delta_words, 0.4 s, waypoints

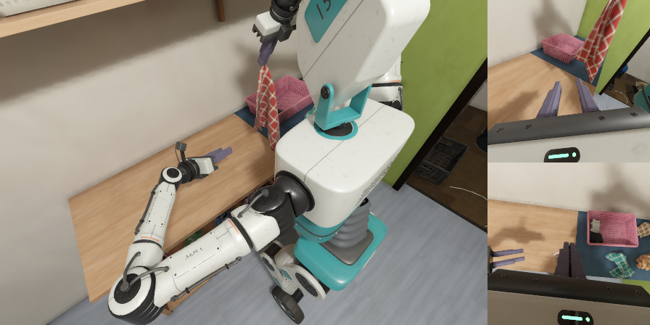R 34 324 729, -28 87 41, 82 -1 57, 2. L -128 590 582, 52 37 77, 84 -39 -37, 36. Base. Camera 773, -7 75 66, 100 9 0

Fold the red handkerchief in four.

R left 3 away 8 cw 15 close 2 L right 15 up 2 away 7 tipaway 8 cw 2 tipleft 6 close 3 B500500500
